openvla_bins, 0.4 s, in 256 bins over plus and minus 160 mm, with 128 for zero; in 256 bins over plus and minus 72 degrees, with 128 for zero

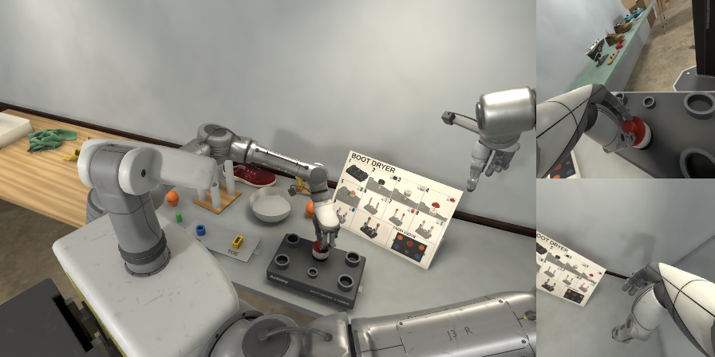R 483 -4 784, 2 80 60, 74 -41 53, 69, tips 12 8 134, 26 93 135, 7 94 135, -11 43 71. L 181 214 1145, 1 80 60, -36 -56 75, 19, tips 16 -33 134, 26 -68 136, 6 -67 135, -11 -44 64. Base. Camera 993, -1 -80 -60

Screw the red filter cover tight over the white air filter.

129 128 128 128 128 128 171 128 128 128 128 128 128 128 128 128 128 128 128 129 129 128 129 196 179 10 128 128 128 128 128 128 128 128 128 128 127 126 128 128 128
